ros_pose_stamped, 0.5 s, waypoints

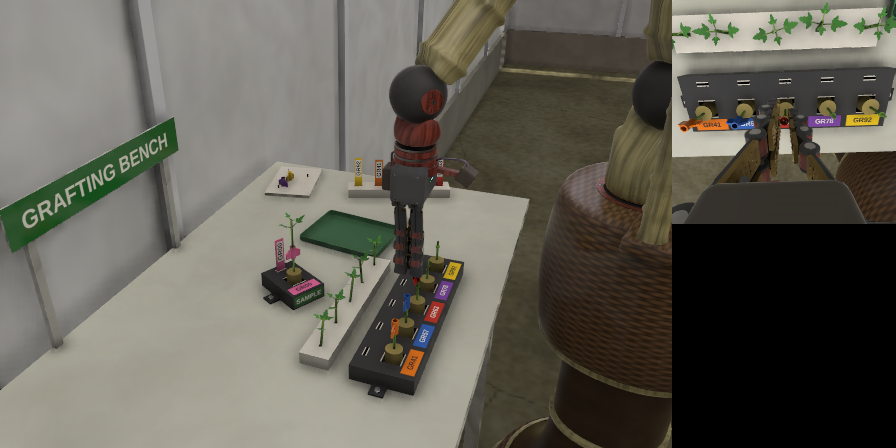R 263 456 119, -1 1 -100, 31 -95 -1, 10. Base. Camera -208 1210 669, 56 -68 -48, -77 -63 -1
pose: {position: {x: 0.2625, y: 0.4561, z: 0.1189}, orientation: {x: -0.988, y: -0.155, z: 0.003, w: 0.003}}
gripper: {position: 0.0095}
base: {forward: 0.0000, left: 0.0000, turn_left: 0.000}

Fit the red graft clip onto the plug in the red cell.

pose: {position: {x: 0.2630, y: 0.4592, z: 0.1123}, orientation: {x: -0.988, y: -0.154, z: 0.004, w: 0.001}}
gripper: {position: 0.0064}
base: {forward: -0.0001, left: 0.0001, turn_left: 0.000}
